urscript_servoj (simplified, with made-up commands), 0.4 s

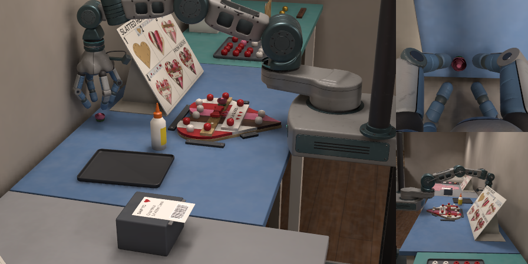R joints 15 -25 62 42 0 76 -37, 747 45 68, 0 0 -100, 69 73 0, 52, tips 0 -35 157, 35 0 157, 0 35 157, -36 0 157. Torso joints 580. Base. Camera -37 1707 783, 25 -88 -41, -96 -27 -1
servoj([0.2668, -0.4327, 1.0821, 0.7293, -0.0066, 1.3335, -0.6414])
rq_move(173)
set_thumb([0.000, -0.035, 0.157])
set_index([0.035, 0.000, 0.157])
set_middle([0.000, 0.035, 0.157])
set_ring([-0.036, 0.000, 0.157])
set_torso([0.580])
set_base([0.000, 0.000, 0.0000])

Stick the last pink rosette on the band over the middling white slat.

servoj([0.2706, -0.4351, 1.0937, 0.7333, -0.0002, 1.3140, -0.6484])
rq_move(176)
set_index([0.033, 0.000, 0.157])
set_middle([0.000, 0.033, 0.157])
set_ring([-0.034, 0.000, 0.157])
